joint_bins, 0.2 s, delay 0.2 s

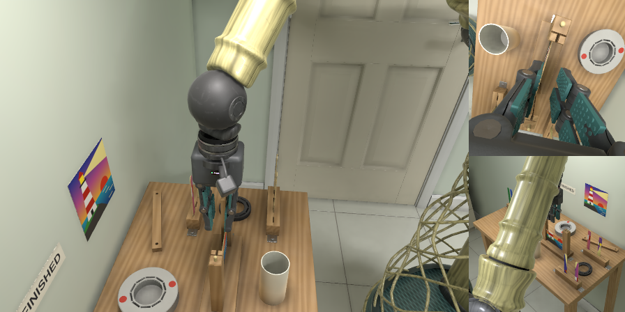R joints 133 6 18 95 -24 -42 143, 797 -117 204, 2 3 -100, 89 -46 0, 22. Torso joints 644. Base. Camera 952 330 691, -30 -74 -60, -93 38 0

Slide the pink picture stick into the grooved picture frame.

130 155 130 137 128 146 111 82 128 128 128 128
